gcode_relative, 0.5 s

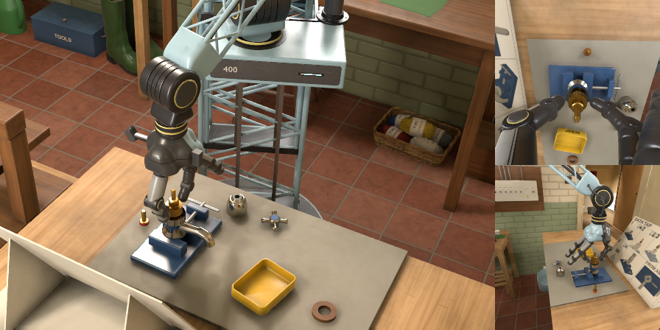R 695 -131 130, 1 0 -100, -90 44 -1, 45, tips 0 -36 176, 30 125 157, 0 33 178, -30 125 157. Base. Camera 1825 45 1144, -78 -2 -63, -6 100 4

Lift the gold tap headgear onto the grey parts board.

G91 G1 X-0.1 Y0.2 Z-0.3 A0.0 B0.0 C0.6 S27.8
M100 (thumb) 0.0 9.6 -0.3
M100 (index) 0.0 -1.4 1.1
M100 (middle) 0.0 -11.4 -1.6
M100 (ring) 0.0 -1.3 0.8
